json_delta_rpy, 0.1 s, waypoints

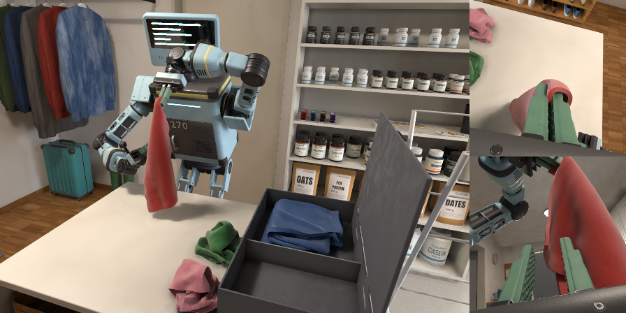R 396 -23 1063, 10 73 67, 99 -15 2, 28. L 455 64 1251, 70 -2 -71, 0 -100 2, 3. Base. Camera 1453 667 1467, -90 -28 -35, -31 95 4

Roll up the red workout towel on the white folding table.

{"right": {"position": {"x": 2.6, "y": 17.8, "z": 19.1}, "rotation": {"roll": -0.1, "pitch": 0.1, "yaw": -3.6}, "grip": 0.23}, "left": {"position": {"x": -0.2, "y": 0.3, "z": -0.2}, "rotation": {"roll": 0.1, "pitch": 0.0, "yaw": -0.5}, "grip": 0.00}, "base": {"forward": 0.1, "left": -0.1, "turn_left": 0.0}}
